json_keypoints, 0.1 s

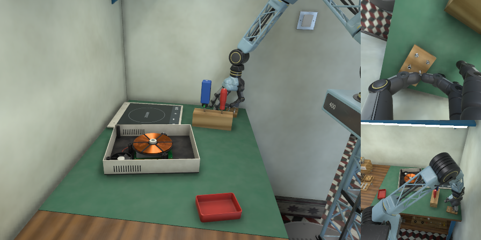R 422 -553 37, 6 -2 -100, 97 23 5, 1, tips 0 -14 158, 30 94 176, 0 10 161, -30 94 176. Base. Camera 685 741 557, 0 -90 -43, -100 -2 4
{"arm": {"points": [415.1, -550.5, 156.9, 411.6, -555.0, 36.6, 431.9, -550.2, 37.6], "thumb": [0.0, -14.1, 158.3], "index": [30.3, 94.3, 176.2], "middle": [0.0, 10.1, 160.9], "ring": [-30.3, 94.4, 176.3]}, "base": [0.0, 0.0, 0.000]}

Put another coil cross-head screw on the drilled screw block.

{"arm": {"points": [415.8, -550.3, 153.7, 412.5, -554.8, 33.4, 432.4, -550.0, 34.4], "thumb": [0.0, -8.0, 154.6], "index": [30.3, 94.3, 176.3], "middle": [0.0, 0.6, 155.8], "ring": [-30.3, 94.1, 175.9]}, "base": [0.1, 0.0, 0.000]}
